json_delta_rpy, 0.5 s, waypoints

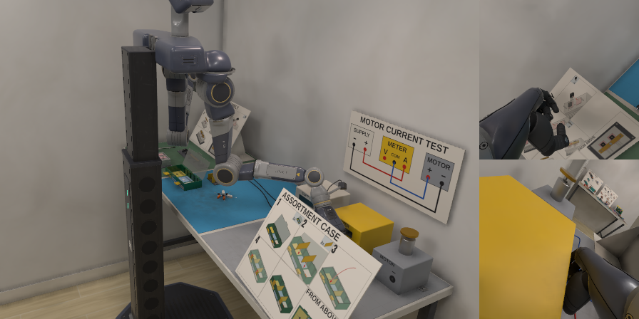R 402 -499 30, 5 0 -100, 0 -100 0, 0, tips 18 36 105, 19 56 107, 6 45 63, -10 43 56, -22 41 51. L 359 443 262, 26 22 -94, -96 4 -26, 12, tips 17 -28 106, 17 -66 108, 6 -43 74, -10 -41 66, -22 -39 59. Base. Camera -425 -1477 811, 40 84 -36, 91 -42 4

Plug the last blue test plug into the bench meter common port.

{"right": {"position": {"x": 10.4, "y": 2.0, "z": -0.1}, "thumb": {"thumb_x": 3.4, "thumb_y": 18.3, "thumb_z": -9.5}, "index": {"index_x": 5.0, "index_y": -18.9, "index_z": -14.9}, "middle": {"middle_x": 0.0, "middle_y": 0.1, "middle_z": 0.0}, "ring": {"ring_x": -0.5, "ring_y": -0.5, "ring_z": 0.5}, "little": {"little_x": 0.4, "little_y": 0.0, "little_z": -0.1}}, "left": {"position": {"x": 0.4, "y": -0.2, "z": -0.1}, "thumb": {"thumb_x": 0.3, "thumb_y": 0.8, "thumb_z": 0.7}, "index": {"index_x": 0.5, "index_y": -0.6, "index_z": 0.1}, "middle": {"middle_x": 0.0, "middle_y": -0.1, "middle_z": 0.2}, "ring": {"ring_x": -0.2, "ring_y": 0.5, "ring_z": 0.4}, "little": {"little_x": 0.4, "little_y": -0.7, "little_z": -0.6}}}
